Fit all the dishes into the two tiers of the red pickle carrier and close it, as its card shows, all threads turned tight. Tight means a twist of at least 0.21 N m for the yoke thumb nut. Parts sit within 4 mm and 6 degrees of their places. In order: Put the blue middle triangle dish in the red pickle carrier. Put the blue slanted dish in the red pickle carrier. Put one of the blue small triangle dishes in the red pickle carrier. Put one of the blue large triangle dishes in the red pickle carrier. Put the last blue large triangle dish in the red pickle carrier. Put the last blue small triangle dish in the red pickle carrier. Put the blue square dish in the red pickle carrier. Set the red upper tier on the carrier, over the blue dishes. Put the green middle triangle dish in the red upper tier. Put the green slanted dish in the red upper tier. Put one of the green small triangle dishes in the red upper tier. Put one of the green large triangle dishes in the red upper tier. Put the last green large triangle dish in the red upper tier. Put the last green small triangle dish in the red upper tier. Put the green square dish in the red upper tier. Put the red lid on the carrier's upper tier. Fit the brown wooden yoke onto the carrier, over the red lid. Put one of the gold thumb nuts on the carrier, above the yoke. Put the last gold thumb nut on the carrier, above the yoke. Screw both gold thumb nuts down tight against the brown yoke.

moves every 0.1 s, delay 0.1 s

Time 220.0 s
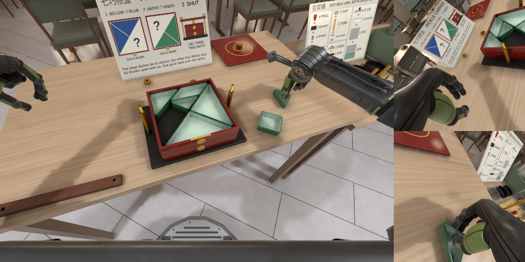C555 R588619379498600498554503584008t515535624i524557626m507559625r490540566l479539560e613565291 L411569320500600500462500407018t515470624i524436625m507436626r490460566l478461560e368550236 E500555

Rt500504500i500494499m500495500
Rt500504500m500495500
Rt500499500i500499499m500495500
Rt501506498i499496499m499499499l500500499
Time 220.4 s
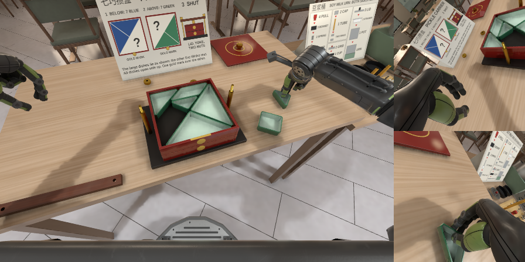C555 R588619379498600498554503584001t515537625i524553626m507553626r490540566l479539560e613565291 L411569320500600500462500407018t515470624i524436625m507436626r490460566l478461560e368550236 E500555

Rt502512495i498494498m499497497r500500497l501500498
Rt502517493i498492497m499495496l501500497
Rt502516494r500500497
Rt502515495r500500497l501500497
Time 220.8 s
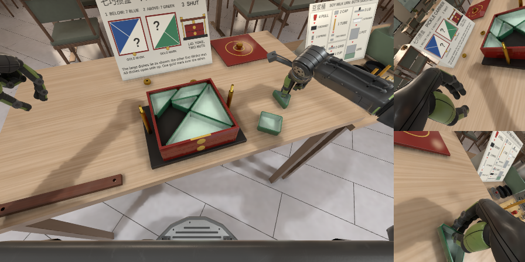C555 R588619379498600498554503584000t515539624i524552625m506553625r490540563l479539557e613565291 L411569320500600500462500407018t515470624i524436625m507436626r490460566l478461560e368550236 E500555

Rr500500497
Rr500500497l500500498
Rm500494497r500501497l500500498
R500492499
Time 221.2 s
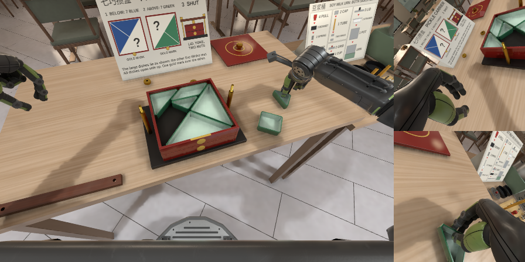C555 R588619379498600498554503584000t515539624i524551625m506553625r490540560l479539554e613565291 L411569320500600500462500407018t515470624i524436625m507436626r490460566l478461560e368550236 E500555

R499480497r500501498l500501498
R495469492
R489463486
R482461479500499500500r500501498l500501499
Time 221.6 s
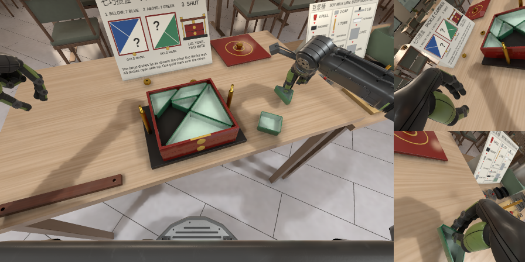C555 R587610377498600498554503584000t515539624i524551625m507553625r490541558l479540552e614562291 L411569320500600500462500407018t515470624i524436625m507436626r490460566l478461560e368550236 E500555

R475465472
R469470468500499500500e503489498
R464476467499498500500e499488503
R460480467499498500500
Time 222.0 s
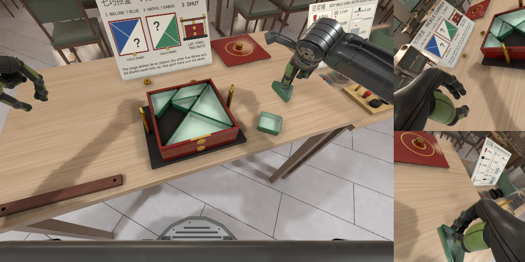C555 R575596365498600499552502585000t515539624i524551625m507553625r490542556l478541551e616558289 L411569320500600500462500407018t515470624i524436625m507436626r490460566l478461560e368550236 E500555

R458485467499498500500
R456486470
R454489471499498500500
R453491472e476484522
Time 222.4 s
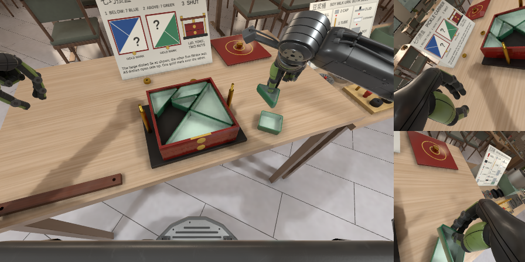C555 R556589352498600498550502586000t515539624i524551625m507553625r490542556l478541551e613554294 L411568320500600500462500407018t515470624i524436625m507436626r490460566l478461560e368550237 E500555

R452493474499498500500e474471521
R451494477e468467522
R450496478500498501500e462467521
R450496480500498501500e458464518
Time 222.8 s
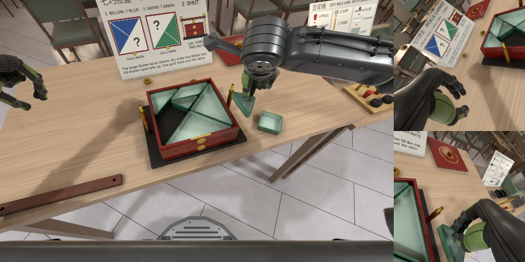C555 R534587341499600498548503588000t515539624i524551625m507553625r490542556l478541551e601545303 L411569320500600500462500407018t515470624i524436625m507436626r490460566l478461560e368550237 E500555

R450498482e453463515
R449499484500499500500e448466512
R449499487500498500500e448478510
R449500490e449492509
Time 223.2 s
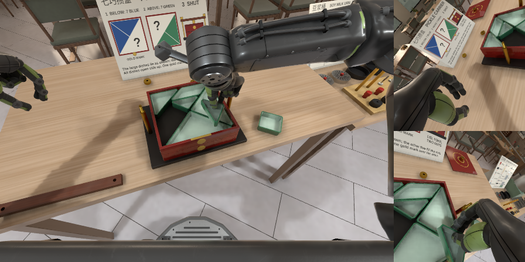C555 R512587334499600498546502589000t515539624i524551625m507553625r490542556l478541551e580529310 L411569320500600500462500407018t515470624i524436625m507436626r490460566l478461560e368550237 E500555

R449502492500498501500e447500507
R452504494
R459505496500498501500
R468507498
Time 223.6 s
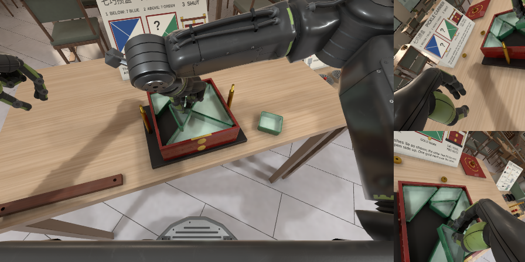C555 R490588331499600497544503590000t515539624i524551625m507553625r490542556l478541551e558528313 L411569320500600500462500407018t515470624i524436625m507436626r490460566l478461560e369550237 E500555

R479509499e479514502
R488507500
hold
hold
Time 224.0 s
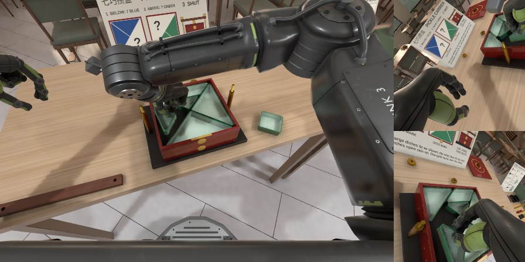C555 R481592331498600497543503590000t515539624i524551625m507553625r490542556l478541551e548533314 L411569320500600500462500407018t515470624i524436625m507436626r490460566l478461560e369550237 E500555

hold
R501499499
hold
R501500499
hold
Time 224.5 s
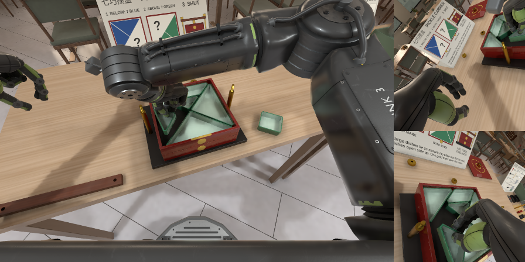C555 R481592331498600497543503590000t515539624i524551625m507553625r490542556l478541551e548533314 L411569320500600500462500407018t515470624i524436625m507436626r490460566l478461560e369550237 E500555

hold
hold
R502500498500504500500
R502502497500509500500
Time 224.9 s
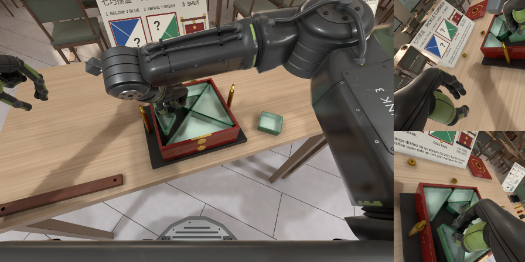C555 R481592331498600497544503590000t515539624i524551625m507553625r490542556l478541551e548533314 L411569320500600500462500407018t515470624i524436625m507436626r490460566l478461560e369550237 E500555

R501506497500509500500
R501510498500507500500
R501513498500504500500
R501514498
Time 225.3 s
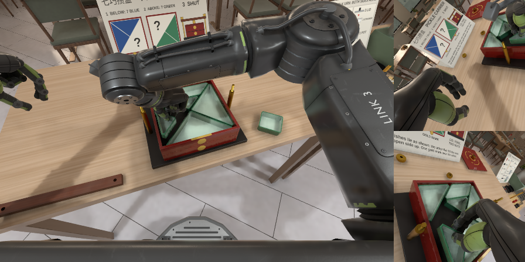C555 R482596330498600497554503584000t515539624i524551625m507553625r490542556l478541551e545535314 L411569320500600500462500407018t515470624i524436625m507436626r490460566l478461560e369550237 E500555

R501513497
R501511496e497512501
R500509495e500516502
R500508495e500515502
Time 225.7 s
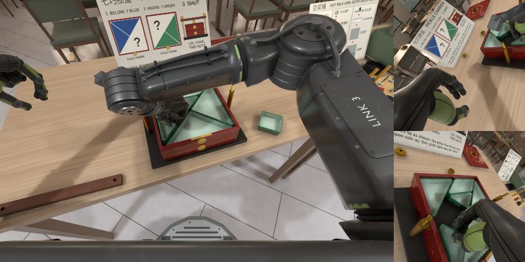C555 R481602329498600497554503584000t515539624i524551625m507553625r490542556l478541551e544539315 L411569320500600500462500407018t515470624i524436625m507436626r490460566l478461560e369550237 E500555

R501505497e499508501
R501504498e499503500
R501502498
hold
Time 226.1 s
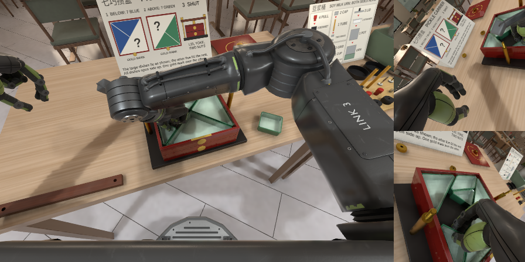C555 R481605328498600497554503584000t515539624i524551625m507553625r490542556l478541551e544544315 L411569320500600500462500407018t515470624i524436625m507436626r490460566l478461560e369550236 E500555

hold
hold
R500499500
hold
R500499500
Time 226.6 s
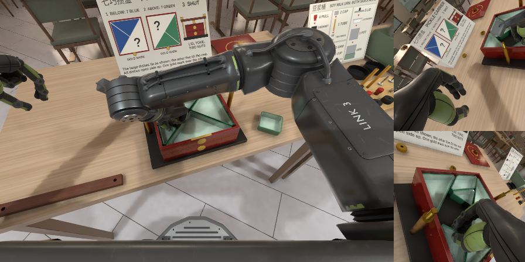C555 R481605328498600497554503584000t515539624i524551625m507553625r490542556l478541551e544544315 L411569320500600500462500407018t515470624i524436625m507436626r490460566l478461560e369550237 E500555

hold
hold
R501500499
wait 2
Rt502512496i498494498m499496498r499501500l500501500
Rt501504499i499498499m500498499r500501500
Rt500499500i500501500m500501500r500499500l500499500
Rt500497500i500503500m500503500r500499500l500499500
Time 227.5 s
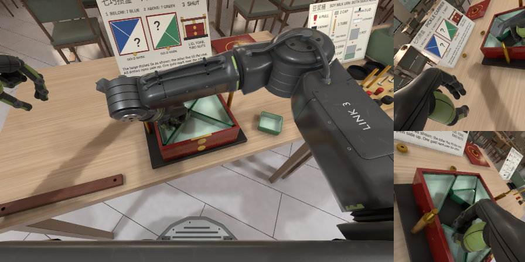C555 R481605328498600497554503584000t515538624i524552625m507554625r490543556l478542551e544544315 L411569320500600500462500407018t515470624i524436625m507436626r490460566l478461560e369550237 E500555

Rt500495500i500505500m500505500
Rt500491500i500512500m500508500r500500503l500500503
Rt500495500i500509500r500499503l501499503
Rr500499507l501499506
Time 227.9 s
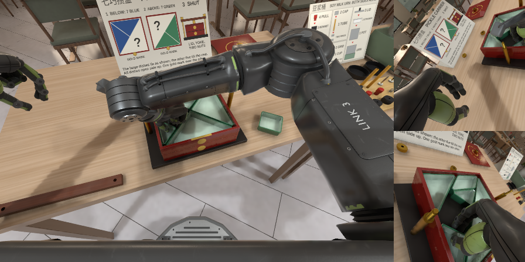C555 R481605328498600497554503584015t514531624i524561625m507561625r490541558l478540553e544544315 L411569320500600500462500407018t515470624i524436625m507436626r490460566l478461560e369550237 E500555

R502496499r500499505
R504486498500498501500r500500503l501500504
R508476496499495501500r500500502l500500502
R516472494499490500500r500500502e522478500
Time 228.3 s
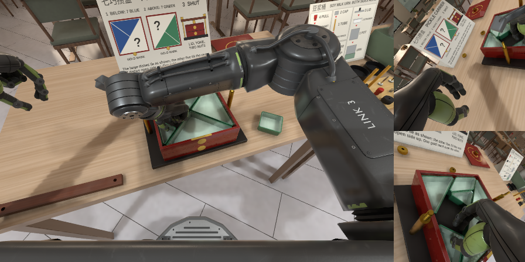C555 R482601328497600497553504585018t515530624i524563625m507563625r490540563l479539558e545543315 L411569320500600500462500407018t515470624i524436625m507436626r490460566l478461560e369550237 E500555

R524471492499485500500r500500502l500500501e532466497
R533473492498479501500e547471495
R540477492497475501500e560483493
R544482495497472500500
